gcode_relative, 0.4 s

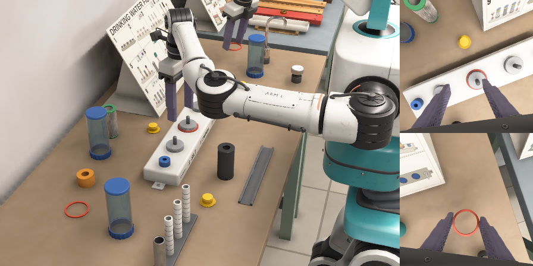R 545 -562 923, 19 -9 -98, -43 -90 0, 57. L 536 -20 969, 1 0 -100, -23 -97 0, 70. Base. Camera 51 1238 1807, 27 -78 -56, -95 -32 0

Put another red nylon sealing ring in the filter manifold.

T1 G91 G1 X-3.2 Y94.4 Z16.8 A0.3 B0.1 C12.8 S53.0
T2 G91 G1 X34.6 Y83.3 Z-1.8 A0.2 B-3.4 C7.8 S72.7
